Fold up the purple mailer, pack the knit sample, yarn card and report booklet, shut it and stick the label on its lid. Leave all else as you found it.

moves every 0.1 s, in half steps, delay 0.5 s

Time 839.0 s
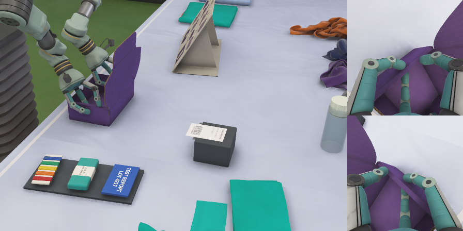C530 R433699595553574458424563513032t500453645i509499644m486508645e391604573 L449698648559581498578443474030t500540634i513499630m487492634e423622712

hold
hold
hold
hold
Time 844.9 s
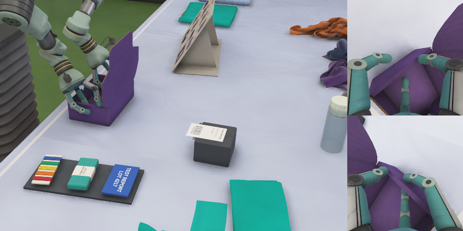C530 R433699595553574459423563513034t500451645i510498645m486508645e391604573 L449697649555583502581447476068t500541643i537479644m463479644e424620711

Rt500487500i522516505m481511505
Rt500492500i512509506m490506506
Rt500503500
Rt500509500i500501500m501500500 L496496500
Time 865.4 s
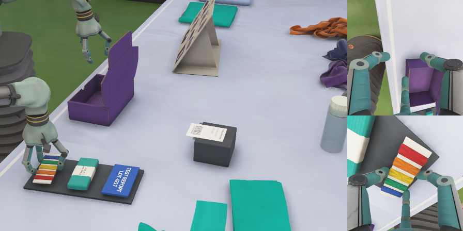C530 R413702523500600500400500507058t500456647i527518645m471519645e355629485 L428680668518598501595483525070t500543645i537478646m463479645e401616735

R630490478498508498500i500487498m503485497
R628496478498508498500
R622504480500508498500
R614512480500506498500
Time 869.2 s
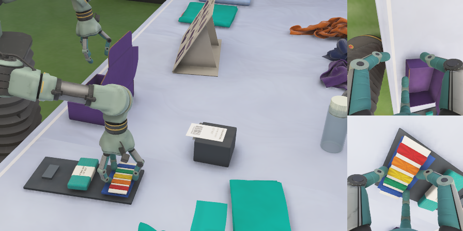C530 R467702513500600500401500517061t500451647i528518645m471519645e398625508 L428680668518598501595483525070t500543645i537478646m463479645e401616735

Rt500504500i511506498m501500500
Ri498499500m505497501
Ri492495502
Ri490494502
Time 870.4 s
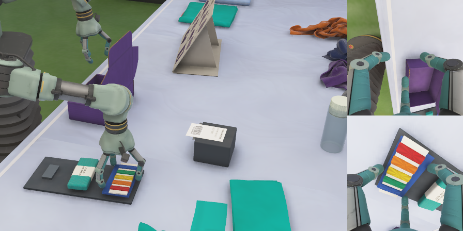C530 R467701513500600500401500517099t500443647i550529647m450529647e398624508 L429680668518598501595483525070t500543645i537478646m463479645e401616735

R404496516500494502500
R442506511
hold
hold
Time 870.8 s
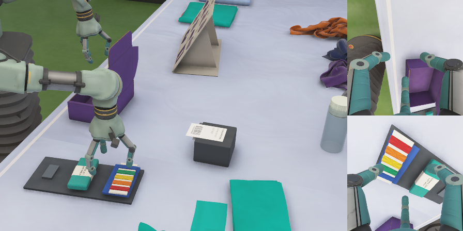C530 R456689515501600500401501514099t500443647i550529647m450529646e384618498 L428680668518598501595483525070t500543645i537478646m463479645e401616735

hold
R496496502
R496500502
R496522502
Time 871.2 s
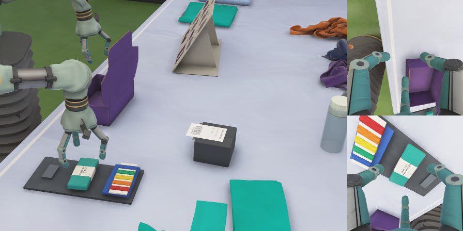C530 R441689517501600500401501510099t500443647i550529647m450529646e375620492 L428680668518598501595483526070t500543645i537478646m463479645e401616735

R496546502
R494562502
R494564502500502500500
R496550502
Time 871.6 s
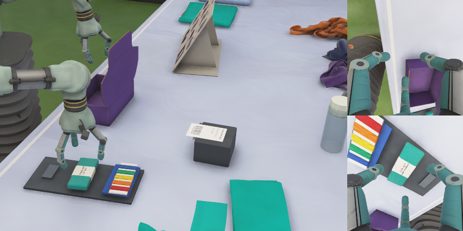C530 R440689517500600500401500510099t500443647i550529647m450529646e375620492 L429680668517598501595483525070t500543645i537478646m463479645e401616735

R496534502
R498516500500500498500
hold
hold
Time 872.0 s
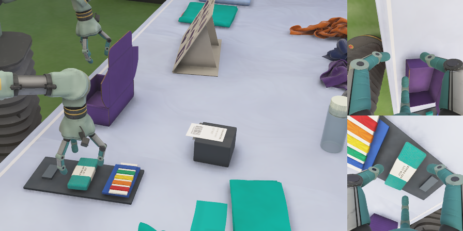C530 R440697517500600500401500510099t500443647i550529647m450529646e376623493 L429680668518598501595483525070t500543645i537478646m463479645e401616735

hold
hold
Rt500499500m501499500
Rt500508500i492496500m508495500
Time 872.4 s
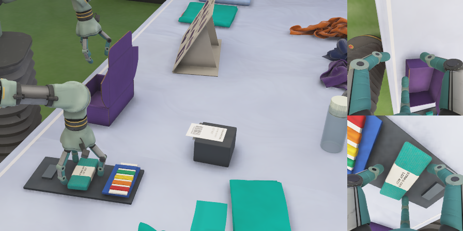C530 R440704517500600500401500511099t500443647i550529647m450529646e376625493 L428680668518598501595483525070t500543645i537478646m463479645e401616735

Rt500511500i490494500m511494500
Ri490494500m511494500
Rt500507500i491494500m509495500
Ri496498500m504497500
Rt500499500i496498500m500499500
Rt500504499i496497499m504497499
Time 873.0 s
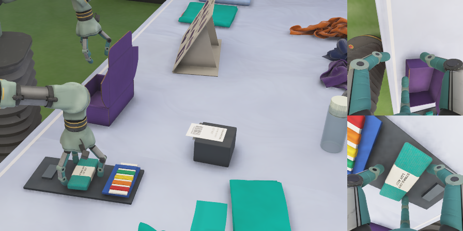C530 R440704517500600500401500511087t500449647i545526647m456526646e376625493 L428680668518598501595483525070t500543645i537478646m463479645e401616735

Rt500510498i488493497m512492497
Rt500517497i482489495m520488495
Rt500517497i482488495m519489495
Rt500520496i484486495m514490496
Rt500522496i487484496m507491498
Rt500518497i493486497m502490499
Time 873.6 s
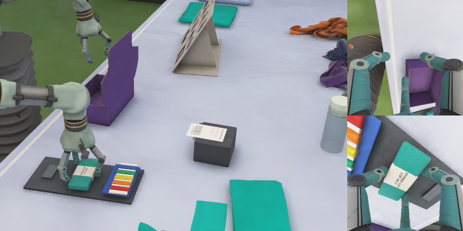C530 R440704517500600500401500511074t500453646i538522647m462522646e376625493 L428680668518598501595483525070t500543645i537478646m463479645e401616735

Rt500515498i499487499m498491500
Rt500512498i502489499m494492500
Rt500510499i504492500m493495501
R498488502t500510499i504493500
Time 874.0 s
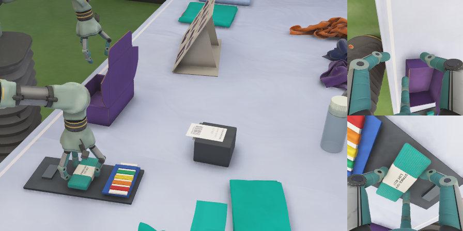C530 R440704517500600500401500511059t500454646i528521645m475519644e376625493 L428680668518598501595483525070t500543645i537478646m463479645e401616735

R498478502t500511499i503492500m494495501
R508458500t500514498i501489499m496492500
R526440498t500517497i499489498m499490498
R556434495500504500500i499488498m500490498e546470527
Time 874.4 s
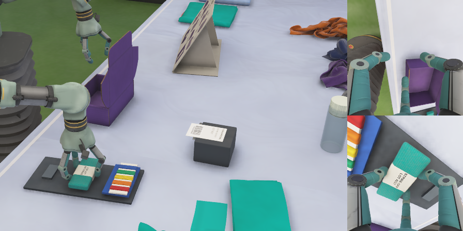C530 R440704517500600500401500511061t500453647i529521645m473519645e376625493 L428680668518598501595483525070t500543645i537478646m463479645e401616735

R588444489500506500500e573468545
R606468488500508500500i499488498m499490499e595476562
R608490488500508500500t500518497i498487498m500489499
R586512489
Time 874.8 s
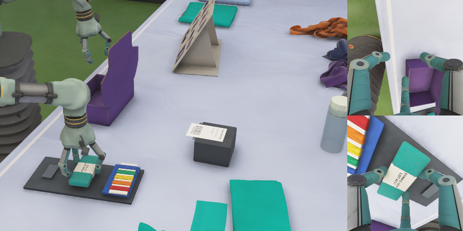C530 R441698517500600500401500511063t500452647i530520646m471518646e376623493 L428680668518598501595483525070t500543645i537478646m463479645e401616735

R558528493
R530528496m500489498 L496496500
Ri499488498
hold
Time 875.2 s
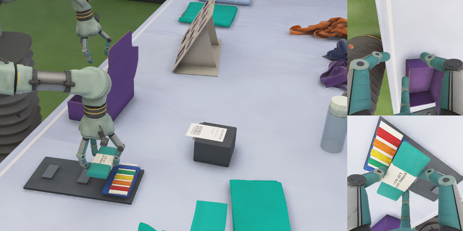C530 R459692514500600501401499515062t500452647i530519646m471518645e390619502 L429680668518598501595483526070t500543645i537478646m463479645e401616735

hold
hold
R498502502
R498508500
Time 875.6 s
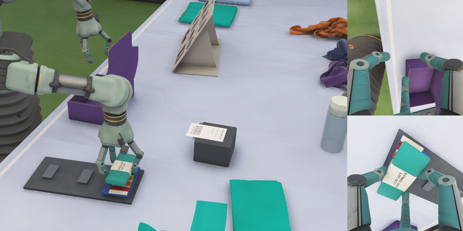C530 R467696513499600501401499516062t500452647i530519646m471518646e398622508 L429680667518598502595483525070t500543645i537478646m463479645e401616735

R498512500
R498512502
hold
hold
hold
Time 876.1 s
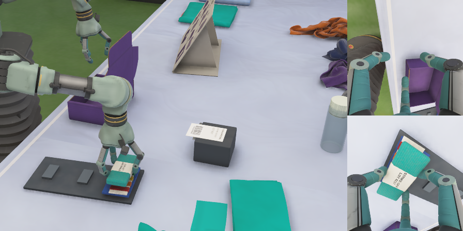C530 R467697513500600500401500516062t500452647i530519646m471518645e398622508 L428680667518598501595483525070t500543645i537478646m463479645e401616735

R496496502
Rt500517497m499490499
Rt500513498i499491499m500493499
Rt500504500i500497500m500497500
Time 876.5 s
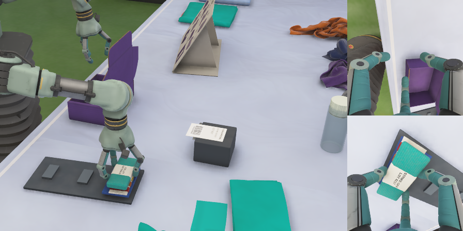C530 R467699513500600500401500516062t500452647i530519646m471518645e398623508 L429680667518598501595483525070t500543645i537478646m463479645e401616735

Rt500499500i501500500m499500500
Rt500498500i502501500m498501500
Rt500498500i503502500m496502500
Rt500497500i505502500m495502500
Rt500488500i516508501m482509501
Rt500481500i522511501m477512501
Rt500481500i524513501m475514501
Rm483509500
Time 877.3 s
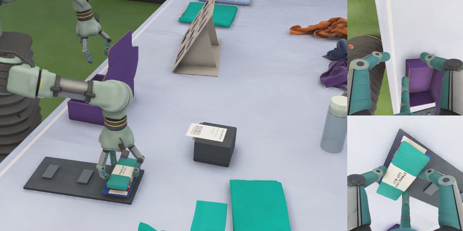C530 R467699513500600500401500516066t500449647i531520646m471519646e398623508 L429680667518598501595483525070t500543645i537478646m463479645e401616735

Rt500498499
hold
hold
Rt500501500
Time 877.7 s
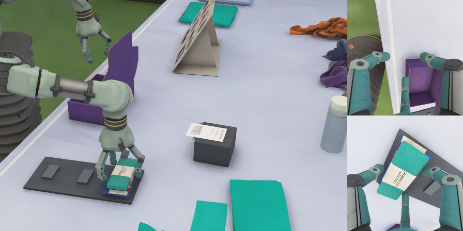C530 R467699513500600500401500516101t500435647i548529647m452528647e398623508 L428680667518598501595483525070t500543645i537478646m463479645e401616735

hold
hold
hold
hold
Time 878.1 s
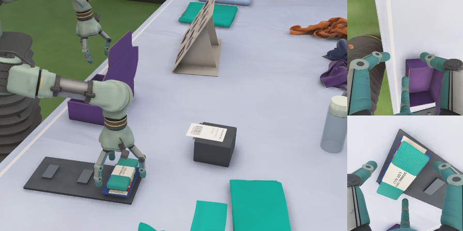C530 R467699513500600500401500516123t500430646i560535647m440535647e398623508 L429680667518598501595483525070t500543645i537478646m463479645e401616735

R498494502
R498476502
R498456502
R496444502
R496444502
R494446502
R494450502
R494464502
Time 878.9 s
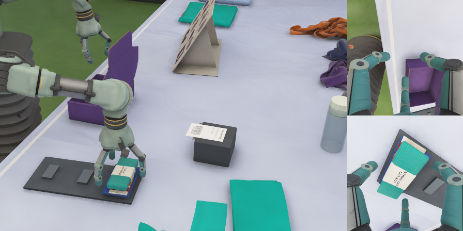C530 R467696513500600500401500517123t500430646i560535647m440535647e398622508 L429680667518598501595483525070t500543645i537478646m463479645e401616735

R494482502
hold
hold
hold
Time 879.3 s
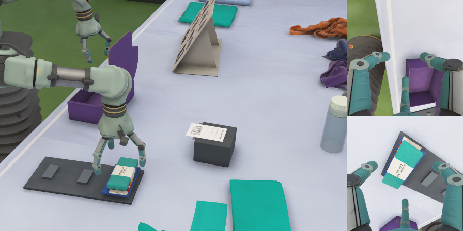C530 R467687513500600500401500516123t500430646i560535647m440535647e396617507 L428680667518598501595483525070t500543645i537478646m463479645e401616735

hold
hold
R496496502
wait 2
R496520502
R498542500
R498560500500502500500
R500560500
R498562500
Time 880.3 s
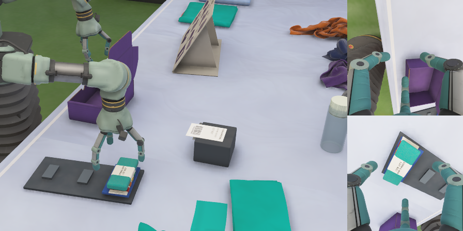C530 R466685513500600500401500516123t500430646i560535647m440535647e396616507 L428680667518598501595483525070t500543645i537478646m463479645e401616735

R498558500
R498548500
R498534500
R498518502
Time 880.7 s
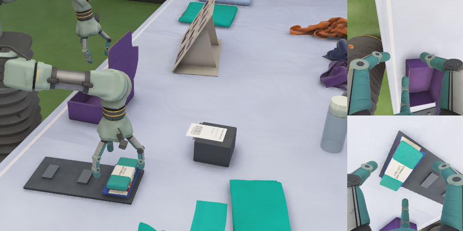C530 R466695513500600500401500517123t500430646i560535647m440535647e397621507 L429680667518598501595483525070t500543645i537478646m463479645e401616735

hold
R496498502
hold
hold
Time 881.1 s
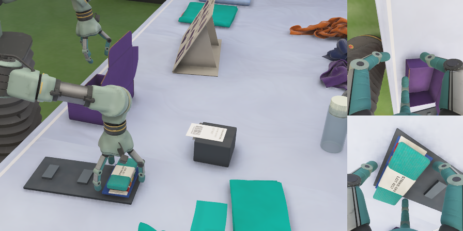C530 R466704513500600501402500517123t500430647i560535647m440535647e398626508 L428680667518598501595483525070t500543645i537478646m463479645e401616735

hold
R498496502
Rt500509500i494496499m506496499
Rt500512500i491494499m509495499
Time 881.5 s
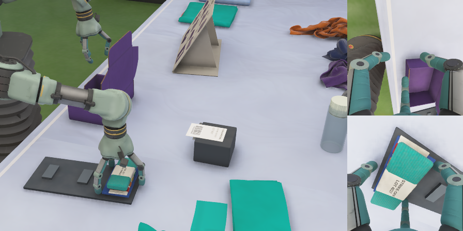C530 R466706513500600501402500517123t500430647i560535647m440535647e398627508 L428680667518598501595483525070t500543645i537478646m463479645e401616735

Rt500511500i491494500m510494500
Rt500507500i490494500m511494500
Rt500504500i495497500m505497500
Rt500492500i496497500m499500500
Ri496497500
Ri496496500
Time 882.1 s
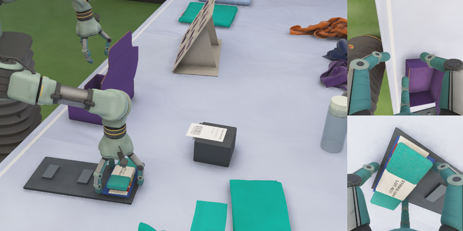C530 R466706513500600501402500517107t500439647i553531646m446531646e398627508 L429680667518598501595483526070t500543645i537478646m463479645e401616735

Rt500507500m505497500
Rt500516500i490493499m514492499
Rt500522500i482489498m522487498
Rt500520499i480488497m521487497
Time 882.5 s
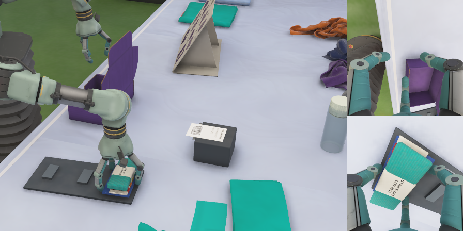C530 R466705513500600501402500517101t500438647i548529646m451529646e398627508 L428680667518598501595483525070t500543645i537478646m463479645e401616735

Rt500523498i481485496m516487497
Rt500525498i488486497m511487498
Rt500518499i497487499m500490500
Rt500514499i503488499m496491500
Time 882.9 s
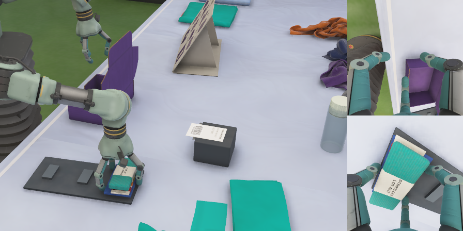C530 R466706513500600501402500517092t500440647i543526646m456527646e398627508 L429680667518598501595483525070t500543645i537478646m463479645e401616735

Rt500512500i505491500m493494500
Rt500510500i506493500m493495500
R498490502t500509500i506495500m493497500
R498478502t500508500i506496500m494497500
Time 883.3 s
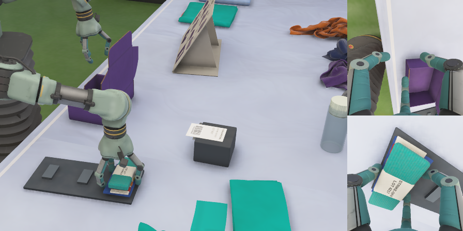C530 R466706513500600501402500517081t500441647i534526646m465526646e398627508 L429680667518598501595483525070t500543645i537478646m463479645e401616735

R482464508i505497500m495497500
R452456519498502500500t500511500i501493500m498493500
R421452535t500517500i495489499m503490500
R403450546500502500500t500521499i490485497m509486498
